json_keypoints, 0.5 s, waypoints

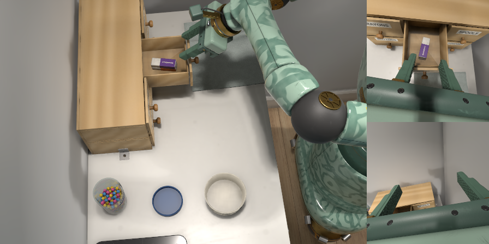R 553 -284 421, 97 -8 -21, -7 -100 6, 110. L 601 -106 186, 65 -12 -75, -18 -98 0, 46. Camera 617 507 1119, 1 -41 -91, -100 7 -4
{"right": {"points": [435.9, -274.8, 446.4, 557.2, -219.6, 416.7, 548.3, -349.1, 424.6]}, "left": {"points": [522.9, -91.9, 275.8, 595.2, -138.3, 185.7, 606.8, -73.3, 185.7]}}

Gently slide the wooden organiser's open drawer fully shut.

{"right": {"points": [436.0, -274.7, 446.3, 557.3, -219.6, 416.6, 548.3, -349.1, 424.5]}, "left": {"points": [477.1, -90.5, 225.0, 551.9, -137.0, 137.0, 563.6, -71.9, 137.4]}}
